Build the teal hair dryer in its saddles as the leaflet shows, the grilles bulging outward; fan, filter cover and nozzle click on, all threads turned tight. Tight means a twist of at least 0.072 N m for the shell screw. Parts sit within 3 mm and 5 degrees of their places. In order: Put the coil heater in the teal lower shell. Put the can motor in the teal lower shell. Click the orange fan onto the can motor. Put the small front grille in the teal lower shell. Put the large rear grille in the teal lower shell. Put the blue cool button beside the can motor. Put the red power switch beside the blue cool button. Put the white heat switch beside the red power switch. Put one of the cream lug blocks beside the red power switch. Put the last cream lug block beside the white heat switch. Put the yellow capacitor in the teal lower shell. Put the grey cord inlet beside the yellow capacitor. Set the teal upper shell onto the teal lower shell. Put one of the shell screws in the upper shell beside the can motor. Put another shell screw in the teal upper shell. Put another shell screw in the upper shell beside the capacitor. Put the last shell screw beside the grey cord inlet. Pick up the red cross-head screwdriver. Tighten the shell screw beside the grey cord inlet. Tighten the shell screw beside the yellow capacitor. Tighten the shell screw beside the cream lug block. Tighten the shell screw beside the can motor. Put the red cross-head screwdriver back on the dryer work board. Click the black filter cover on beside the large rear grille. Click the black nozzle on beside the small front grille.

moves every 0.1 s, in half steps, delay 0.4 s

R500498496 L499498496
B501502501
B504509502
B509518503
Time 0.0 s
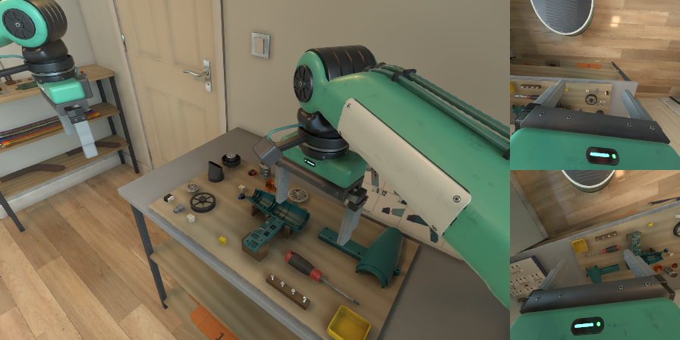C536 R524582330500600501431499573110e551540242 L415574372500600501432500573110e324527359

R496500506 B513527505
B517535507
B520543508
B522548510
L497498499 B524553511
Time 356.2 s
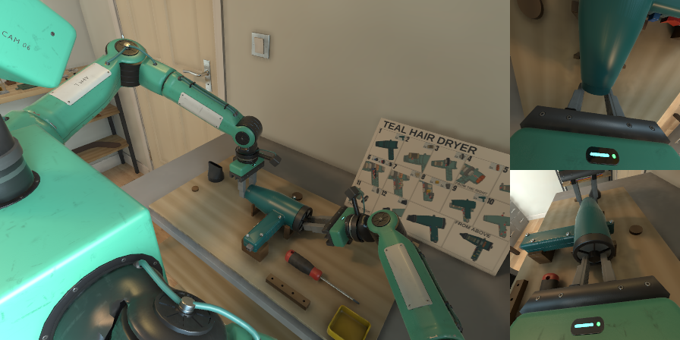C536 R540648393432547555563499578022e569620269 L497649426500600500438500422038e414557447

hold
L511498489
hold
R476498515
R478498515 L509498490
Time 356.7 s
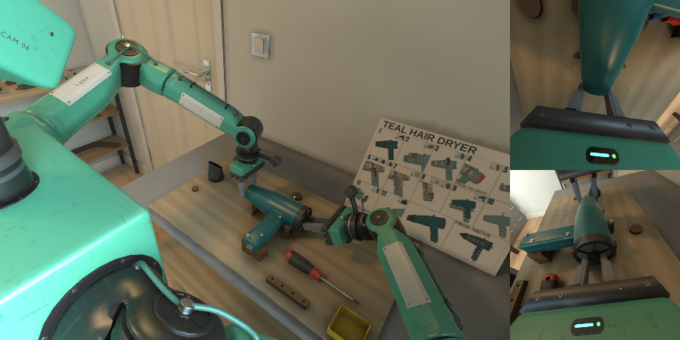C536 R540648393433549555563499578023e570620270 L497649426499600501438500422038e415557447

R481498511 L507498491
R486498507 L504498494
R491498504 L501498497
R496498501 L497498499
hold
R496498500
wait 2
L493494505
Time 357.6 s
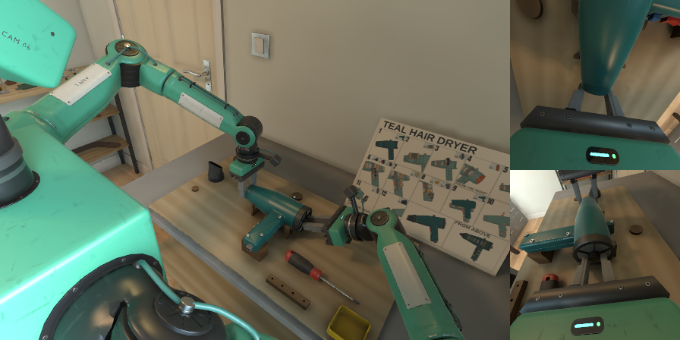C536 R540648393432548555563499578022e569620270 L497649426500600500438500422038e414557447

L489488506
L486486509
L483486513
L473482525503500501500e480490503
L461476538503500503500e467482504
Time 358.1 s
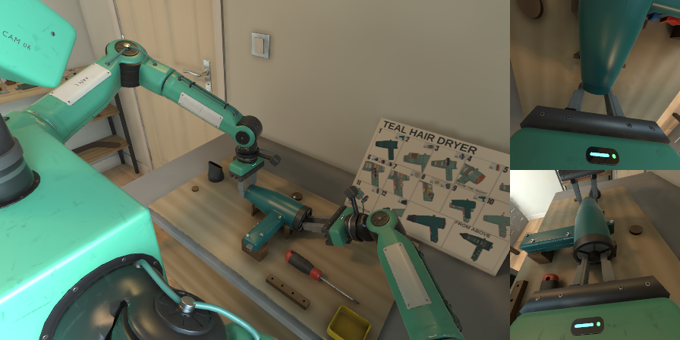C536 R540648393432548555563499578022e569621270 L497649427500600500438500422038e414557448

Re502496506 L446472555504502505500e454484509
L434476570505502509500e446488510
L430482575507500508500e448494509
L430490575507500508500e445496508
L436494569507502508500
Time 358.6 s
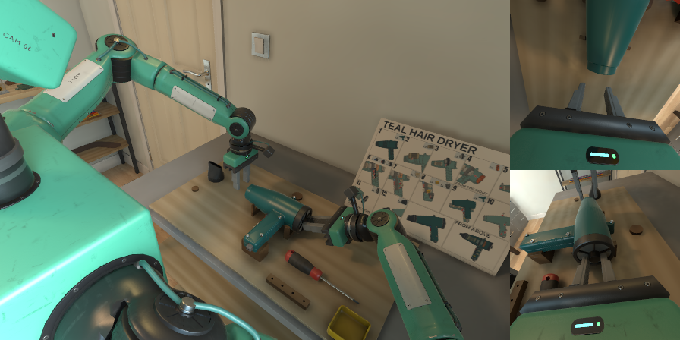C536 R540648393432548555563499578022e570620270 L489644434498600501438500422038e404553449

L447500558505502507500
L460504543504500505500
L475504524
L487502511
hold
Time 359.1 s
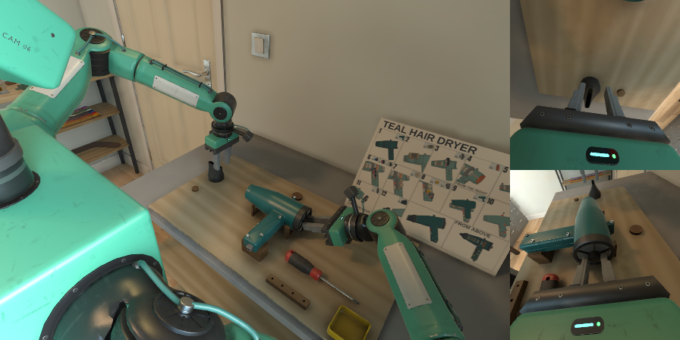C536 R540648393432548555563499578022e570620270 L473640453492599507437500423038e391551451

hold
hold
hold
hold
L499498496
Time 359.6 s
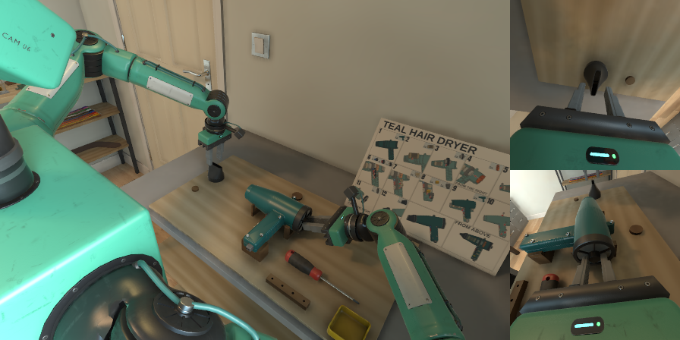C536 R540648393432548555563499578022e570620270 L467641459490599509437500423038e386552452

hold
hold
hold
L498498501500500500535
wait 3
L497504499503500501500
